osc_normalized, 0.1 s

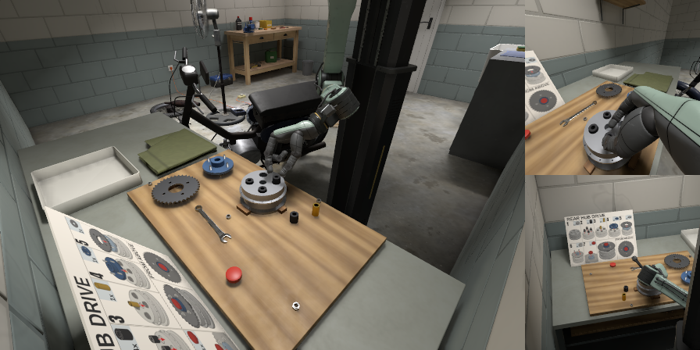R 411 247 128, 48 39 -79, 67 -74 4, 9, tips 20 37 148, 21 76 150, 8 53 90, -13 49 80. Base. Camera 668 815 534, -29 -77 -56, -93 36 -2

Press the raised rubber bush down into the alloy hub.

[0.000, 0.000, 0.000, 0.000, 0.000, 0.000, 0.92, 0.001, 0.013, 0.000, -0.001, -0.007, 0.000, 0.000, 0.000, 0.000, 0.000, 0.000, 0.000, 0.000, 0.000, 0.000]
